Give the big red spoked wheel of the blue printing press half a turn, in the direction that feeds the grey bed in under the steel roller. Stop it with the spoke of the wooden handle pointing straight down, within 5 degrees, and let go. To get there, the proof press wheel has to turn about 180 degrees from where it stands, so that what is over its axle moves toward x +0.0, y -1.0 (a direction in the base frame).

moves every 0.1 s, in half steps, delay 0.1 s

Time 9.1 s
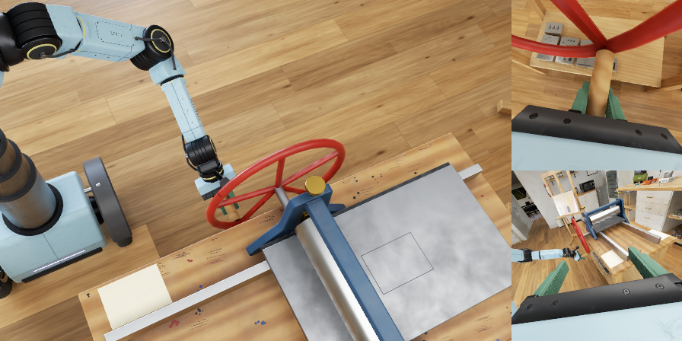C563 R365734327596528509508502400110e267777327 L506860395540580455412519456027e447779474

L564540541502500505500
L560528539
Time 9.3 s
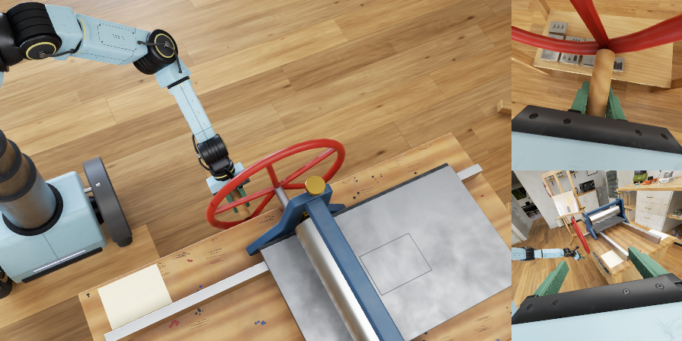C563 R365734327596528509508502400110e267777327 L514864399541579455412521456028e451778470

L555520537501500503500e510504467
L540512530e498514478
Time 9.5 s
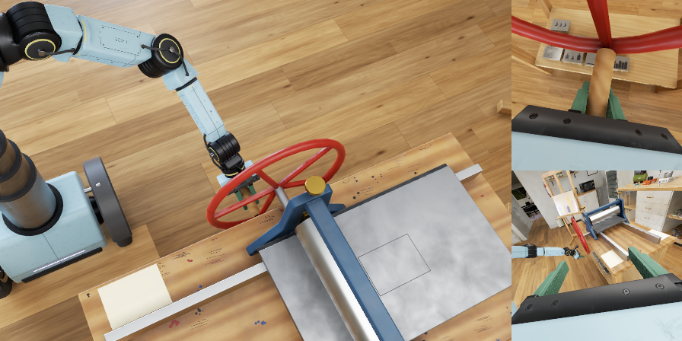C563 R365734327596528509508502400110e267777327 L519866402540580455412520456027e454776465

L524506522
L512504515
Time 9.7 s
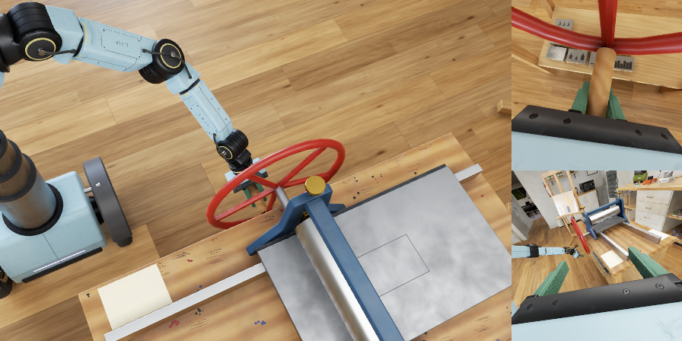C563 R365734327595528509508502400110e267777327 L526868405541580456412520456027e454778462

hold
hold
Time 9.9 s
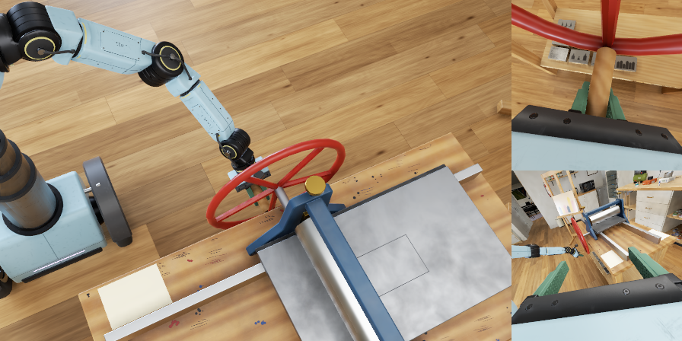C563 R365734327596528509509502400110e267777327 L527868406541580456413521456027e454778461

L497504508
hold
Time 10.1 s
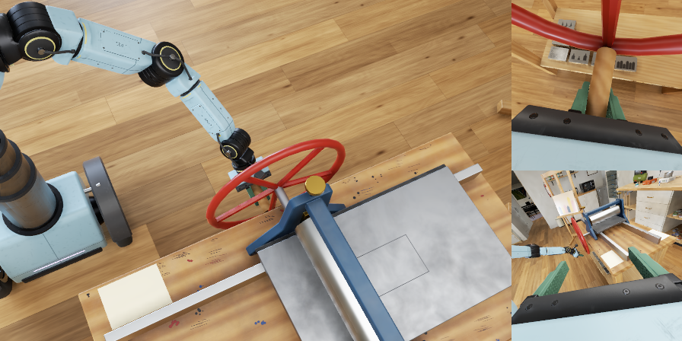C563 R365734327596528509509502400110e267777327 L528868406541580456413521456027e454778461

L497504508499500504525
hold
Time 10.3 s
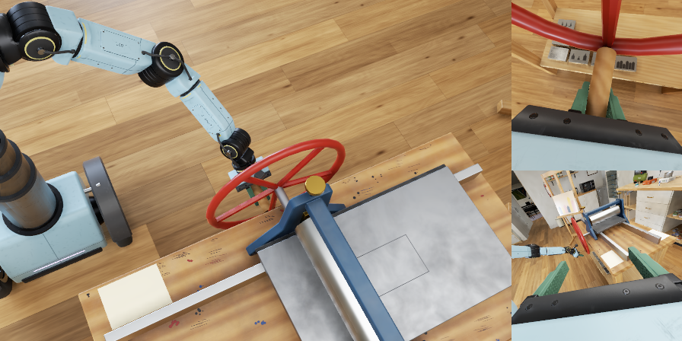C563 R365734327596528509509502400110e267777327 L528868406541580456413521456027e454778461

hold
hold
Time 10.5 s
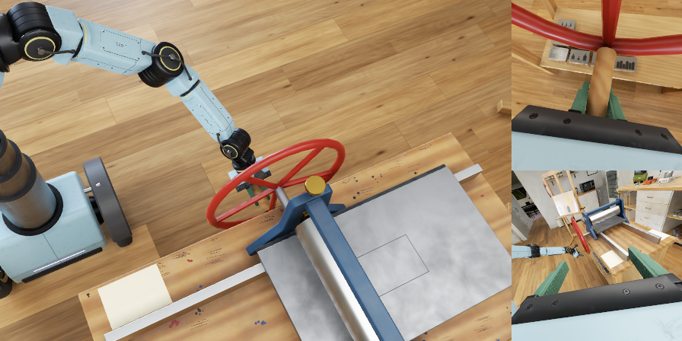C563 R365734327596528509509502400110e267777327 L528868406541580456413521456027e454779461

L499500502499500502500
hold
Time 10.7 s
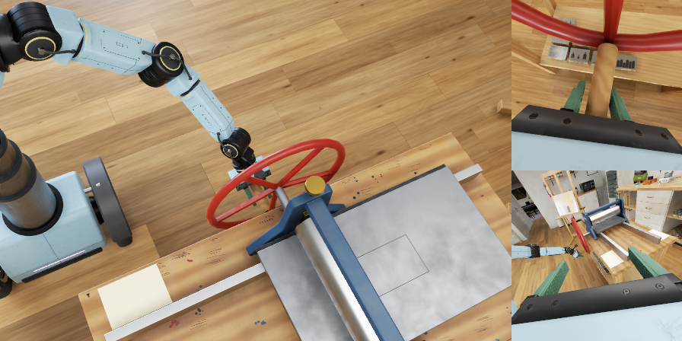C563 R366734327595528509509502400110e267777327 L527869407540580456412520456048e454779461

L500498500500500500518
L496492505
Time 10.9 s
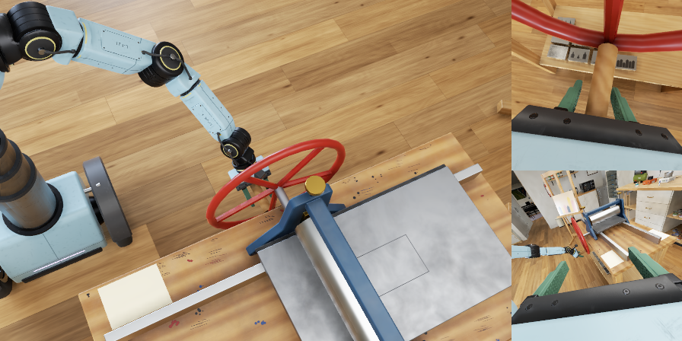C563 R365734327595528509509502400110e267777327 L527868407540580456412520456052e454779461

L492482510501500503516
L483466524503500503500
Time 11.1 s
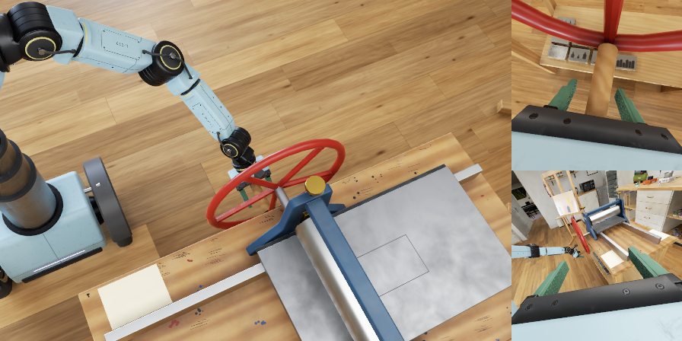C563 R365734327595528509509502400110e267777327 L527868407540580456412520456070e454778462

L473450539505500504513
L464442551505500504500
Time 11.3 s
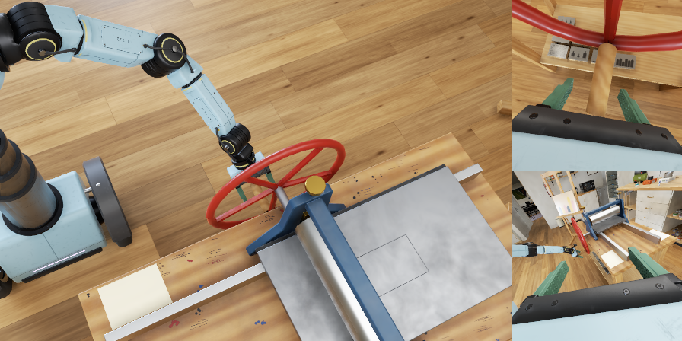C563 R365734327595528509509502400110e267777327 L526865409540581457412519456082e456773467

L460440558504500506511
L463450548504500506500
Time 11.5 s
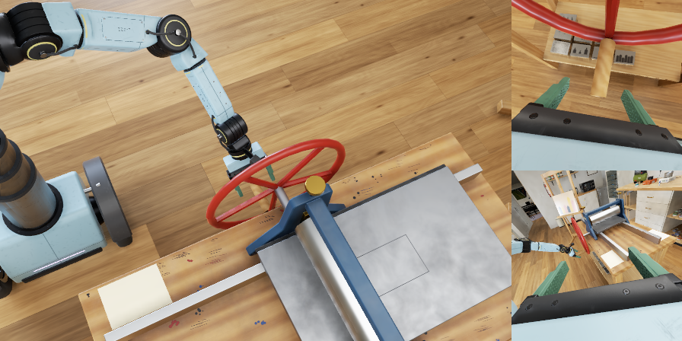C563 R365734327596528509509502400110e267777327 L523860414539582459412519457095e459762474

L473468533
L480480527503500503500e511450506
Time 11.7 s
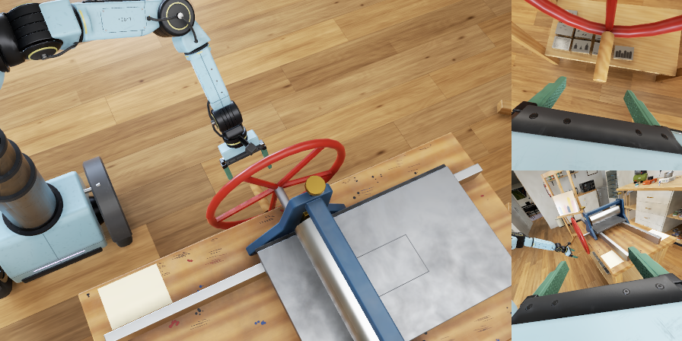C563 R365734327596528509509502400110e267777327 L517852421537584460412518457106e461751479

L482482525
L483482524501500503504
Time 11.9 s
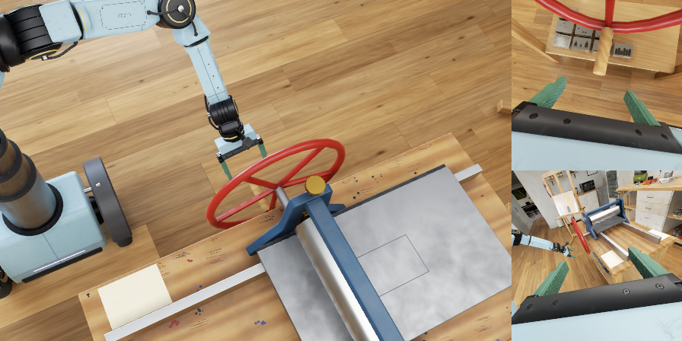C563 R365734327596528509509502400110e267777327 L515850424536585461411518457106e462746480

L483486524501500503500
L489488519e494486517
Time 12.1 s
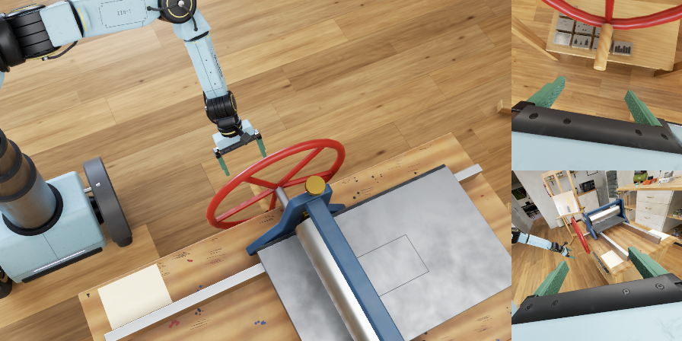C563 R365734327596528509509502400110e267777327 L514849425535585461411517457110e463742481

L495494513502500501500e493494512
L498498506
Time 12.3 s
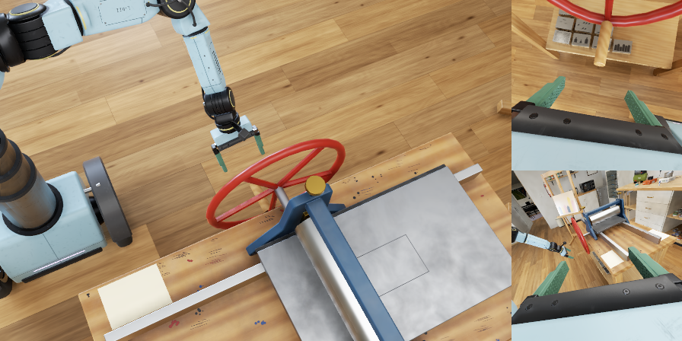C563 R365734327596528509509502400110e267777327 L512847428534586462411517458110e462740483

hold
hold
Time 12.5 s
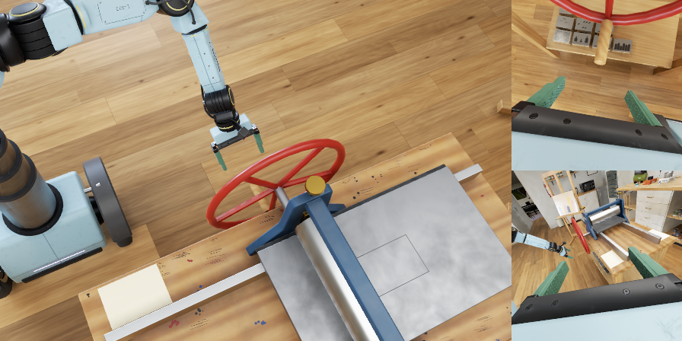C563 R365734327596528509509502400110e267777327 L511846428534586462411517458110e461740483

hold
hold
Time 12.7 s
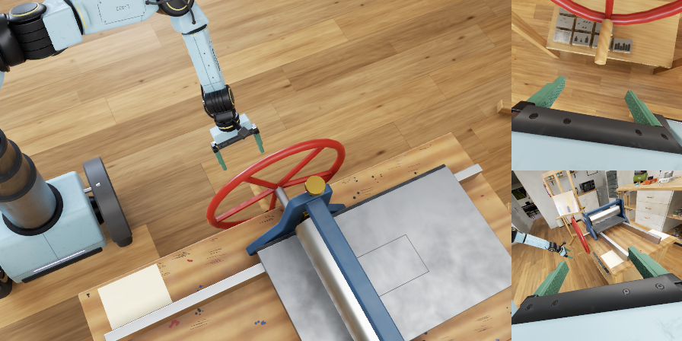C563 R365734327596528509509502400110e267777327 L511847429534586462411517458110e461740483

hold
hold
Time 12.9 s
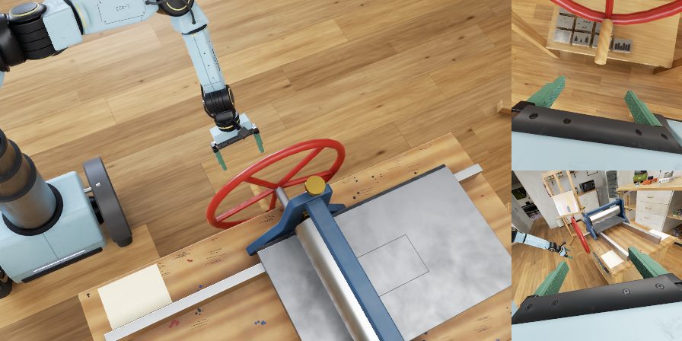C563 R365734327595528509509502400110e267777327 L511847429534586462411517458110e461740483

hold
hold
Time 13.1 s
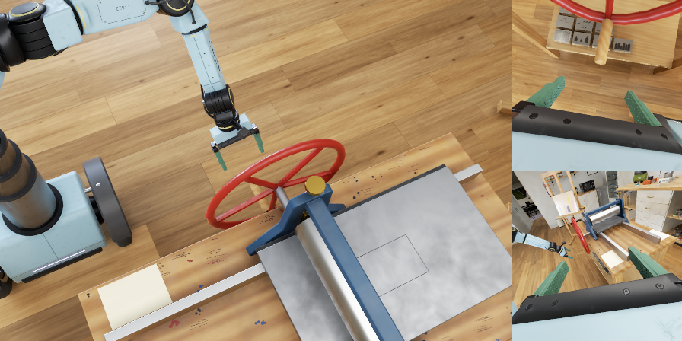C563 R365734327595528509509502400110e267777327 L511847429534586462411517458110e461740483

hold
hold
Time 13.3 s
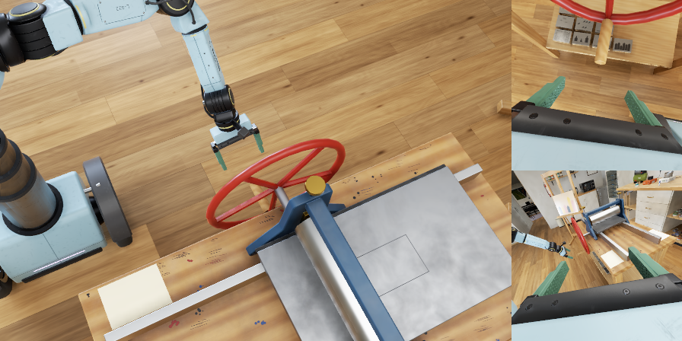C563 R365734327595528509509502400110e267777327 L511847429534586462411517458110e461740483

done
